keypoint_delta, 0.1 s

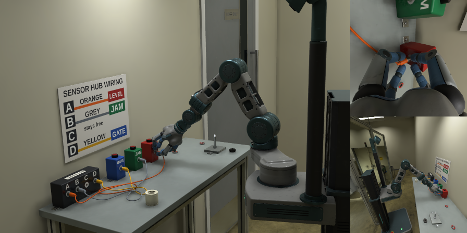R -101 619 2025, -61 69 39, -2 -51 86, 26, tips 0 -24 158, 20 0 156, 0 21 157, -24 0 158. Base. Camera 683, -1 22 97, 100 4 0

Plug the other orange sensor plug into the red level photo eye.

R506508497488492499490480509t500498499i506500501m500506501r496500500 B500500500
